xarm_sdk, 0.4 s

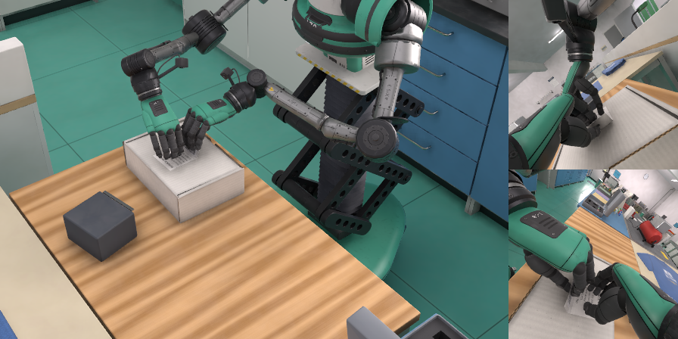R 578 9 103, -8 2 -100, 17 99 1, 20, tips 15 29 124, 21 64 126, 4 64 126, -12 64 122, -27 67 109. L 533 11 102, 51 -5 -86, -86 7 -51, 0, tips 15 -42 124, 21 -54 125, 4 -52 125, -12 -51 120, -28 -51 109. Base. Camera 1238 1214 1144, -47 -62 -63, -80 60 0
right.set_servo_cartesian([578.1, 9.2, 103.3, 179.5, -4.9, 170.2])
right.set_gripper_position(178)
right.move_thumb(14.9, 29.1, 124.3)
right.move_index(21.2, 64.3, 125.7)
right.move_middle(4.1, 64.0, 125.5)
right.move_ring(-12.3, 64.5, 121.8)
right.move_little(-27.2, 67.2, 109.1)
left.set_servo_cartesian([532.7, 11.0, 102.2, -149.1, -0.6, -94.7])
left.set_gripper_position(0)
left.move_thumb(15.1, -41.9, 123.6)
left.move_index(20.6, -53.6, 124.6)
left.move_middle(3.6, -52.3, 124.8)
left.move_ring(-12.0, -50.7, 120.4)
left.move_little(-27.9, -51.0, 109.3)
base.move(0.0, 0.0, 0.0)

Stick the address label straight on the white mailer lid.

right.set_servo_cartesian([578.4, 10.9, 90.1, 179.5, -4.6, 170.1])
right.set_gripper_position(177)
right.move_thumb(14.9, 29.2, 124.9)
right.move_index(21.2, 64.2, 125.8)
right.move_middle(4.1, 63.8, 124.9)
right.move_ring(-12.4, 64.4, 121.8)
right.move_little(-27.3, 67.1, 109.1)
left.set_servo_cartesian([532.7, 10.9, 102.4, -149.1, -0.6, -94.8])
left.move_thumb(15.1, -50.8, 120.4)
left.move_index(20.0, -47.6, 122.6)
left.move_middle(3.8, -50.1, 123.9)
left.move_ring(-12.0, -50.8, 120.4)
left.move_little(-28.0, -50.9, 109.3)
